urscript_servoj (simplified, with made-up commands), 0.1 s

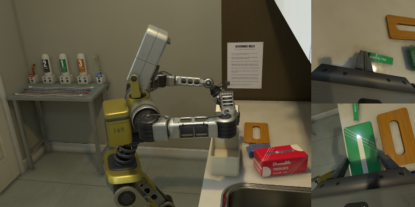R joints 92 23 -90 94 -92 61 7, 484 40 90, 21 46 -87, 91 -42 0, 88. L joints 78 57 -85 75 -76 43 -27, 616 302 34, 55 -42 -73, -60 -80 1, 0. Torso joints 363. Base. Camera -121 -1470 881, 15 91 -38, 98 -19 -8
right: servoj([1.5993, 0.4005, -1.5639, 1.6454, -1.5999, 1.0677, 0.1186])
right: rq_move(51)
left: servoj([1.3552, 0.9905, -1.4773, 1.3119, -1.3322, 0.7571, -0.4748])
left: rq_move(255)
set_torso([0.363])
set_base([0.000, 0.000, 0.0000])

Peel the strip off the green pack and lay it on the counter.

right: servoj([1.6547, 0.3999, -1.5202, 1.6384, -1.5440, 1.1251, 0.1128])
right: rq_move(58)
left: servoj([1.3795, 0.9990, -1.4887, 1.3312, -1.3670, 0.7790, -0.4382])
left: rq_move(178)
set_base([0.000, 0.000, 0.0001])
